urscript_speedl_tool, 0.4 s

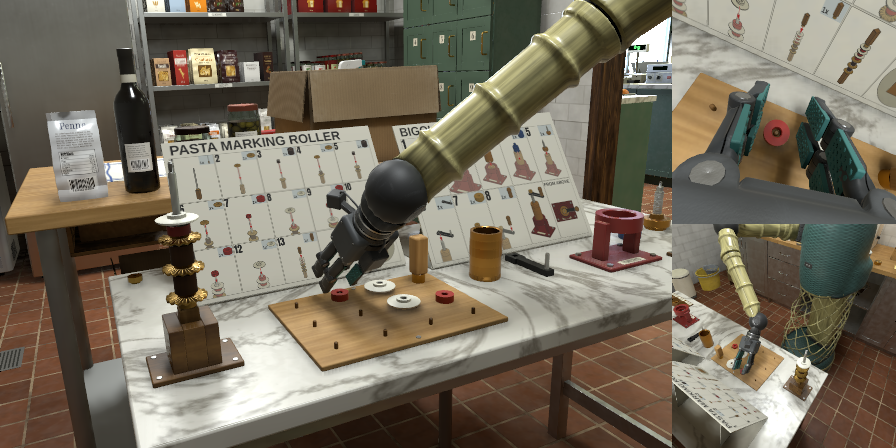R -11 327 877, -38 71 60, 84 0 54, 41. Camera 373, -1 27 96, 100 4 0

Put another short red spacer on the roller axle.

speedl(in_tool([-0.024, 0.002, 0.025, 0.00, 0.00, 0.00]), a=5)
rq_move(161)
